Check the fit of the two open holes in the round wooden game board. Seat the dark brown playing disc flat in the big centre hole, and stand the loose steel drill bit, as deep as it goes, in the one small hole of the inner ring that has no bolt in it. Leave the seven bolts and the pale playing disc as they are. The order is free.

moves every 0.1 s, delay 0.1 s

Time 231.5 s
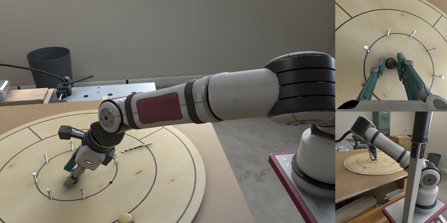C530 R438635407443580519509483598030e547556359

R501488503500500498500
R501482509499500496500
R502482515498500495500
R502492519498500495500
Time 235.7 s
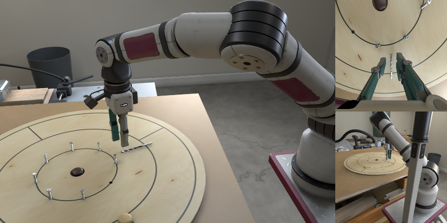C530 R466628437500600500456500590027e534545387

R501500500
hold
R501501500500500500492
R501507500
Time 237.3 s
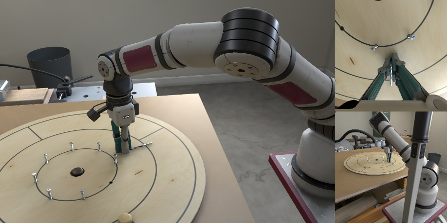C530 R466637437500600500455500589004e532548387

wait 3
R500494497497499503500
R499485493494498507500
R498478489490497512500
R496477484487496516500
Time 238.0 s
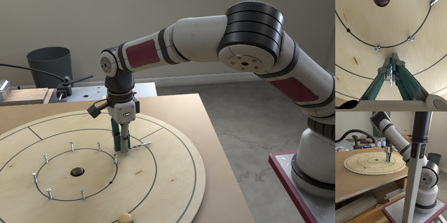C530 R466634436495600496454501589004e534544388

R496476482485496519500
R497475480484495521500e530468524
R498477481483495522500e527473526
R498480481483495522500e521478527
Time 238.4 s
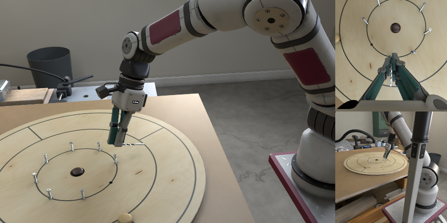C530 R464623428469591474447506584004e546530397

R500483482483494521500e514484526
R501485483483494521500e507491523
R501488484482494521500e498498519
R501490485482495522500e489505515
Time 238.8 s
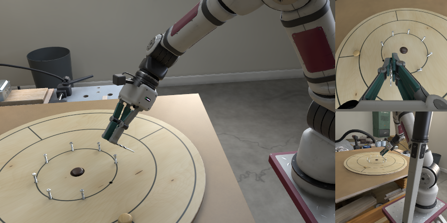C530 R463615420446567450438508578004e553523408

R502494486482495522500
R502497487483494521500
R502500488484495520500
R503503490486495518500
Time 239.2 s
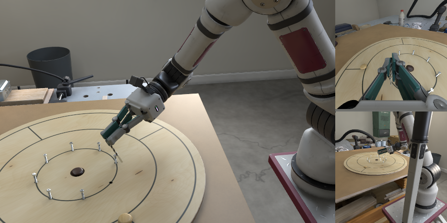C530 R463611413434532432430505571004e545527414

R503506492488496515500
R502508494490497512500
R501509494494498507500
R500510495497498503500
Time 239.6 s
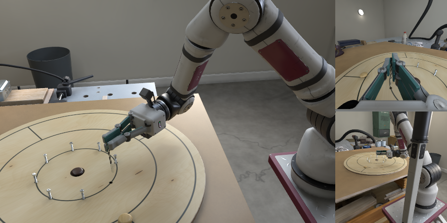C530 R464613410433506426426501567004e532538418

R500509497499499501500
R500507499
hold
hold
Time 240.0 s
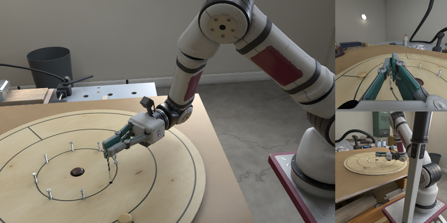C530 R463617409434500425425500566004e528542418

hold
R501502501501500500500
R501503501501500501500
R501505501501500501500e500499504
R501506501e500499506
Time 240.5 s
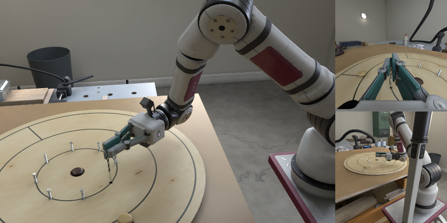C530 R463618409434500425425499566004e527542418

R501506501e500499506
R501506500e499501504
R501505500
R501505500
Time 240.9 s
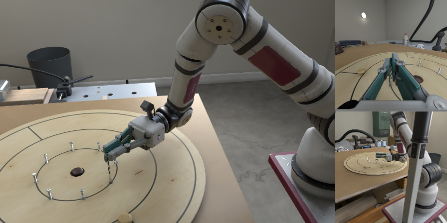C530 R463620409434500425425499566004e526543421

R501505500
R501504500
R501503500
R501503500
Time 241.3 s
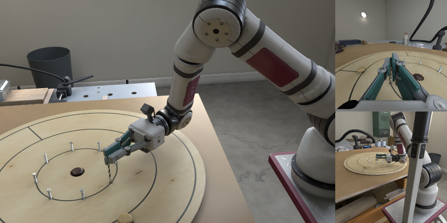C530 R463622409434500425425499566004e525545421

R501503500
R501500500
hold
hold
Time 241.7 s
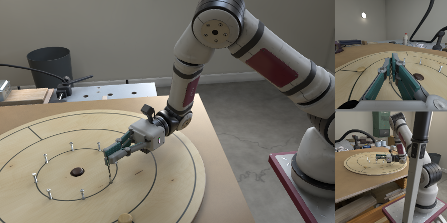C530 R463622409434500425425499566004e525545422

hold
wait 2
R501500500500500500530
hold
hold
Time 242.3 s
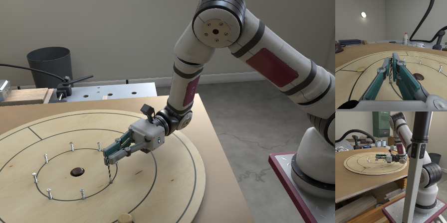C530 R463622409434500425425499566014e525545421

hold
R502501501500500501514
R505499505502500499500
R509497510503500497500
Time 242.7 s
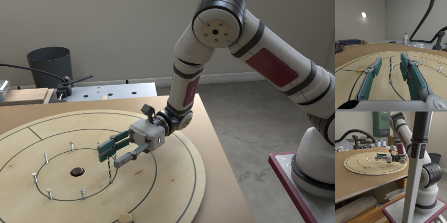C530 R464622409434500425425498566047e525545421

R512493513507500494500
R513490513512500490500
R513483512515500487500
R511479512517500485500
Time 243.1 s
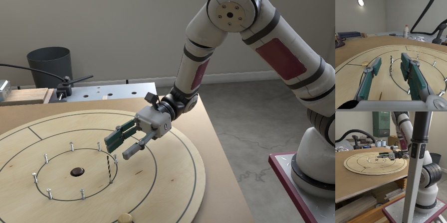C530 R469619415435519426424498566050e533537421

R508477509517500486500
R506477507516501487500
R504481505513501489500
R502484503511500491500
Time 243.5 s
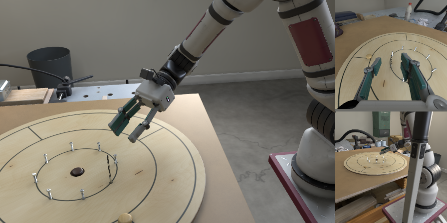C530 R472609418442548434425498566050e554521417

R501490501507500494500
hold
R501500500
hold
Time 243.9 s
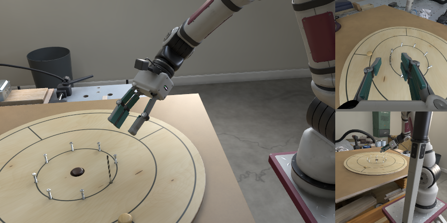C530 R472605419446558439425498566050e562517416

hold
hold
hold
hold
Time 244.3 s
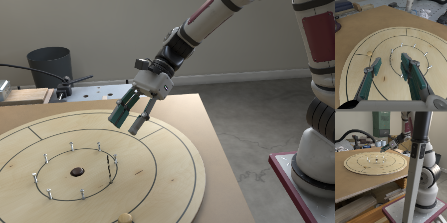C530 R472605419446558439425498566050e562517416

hold
hold
hold
hold
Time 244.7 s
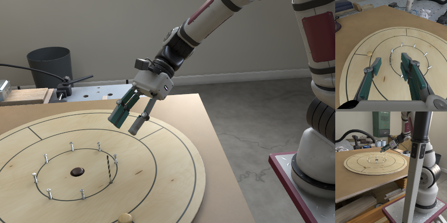C530 R472605419446558439425498566050e562517416

done
